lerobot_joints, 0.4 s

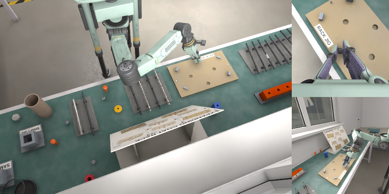R joints 10 105 -76 129 -100 77 66, 485 414 49, 28 46 -84, 85 -53 0, 14. Torso joints 590. Base. Camera 1077 -114 1094, -39 14 -91, 30 95 2
{"j1.pos": 9.6, "j2.pos": 104.8, "j3.pos": -76.2, "j4.pos": 128.8, "j5.pos": -99.5, "j6.pos": 76.7, "j7.pos": 66.4, "grip.pos": 12, "t1.pos": 590.3, "forward.pos": 0.0, "left.pos": 0.0, "turn_left.pos": 0.0}

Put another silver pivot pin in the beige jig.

{"j1.pos": 10.4, "j2.pos": 107.3, "j3.pos": -71.6, "j4.pos": 127.3, "j5.pos": -94.8, "j6.pos": 79.3, "j7.pos": 66.1, "grip.pos": 15, "t1.pos": 590.4, "forward.pos": 0.0, "left.pos": 0.2, "turn_left.pos": 0.0}
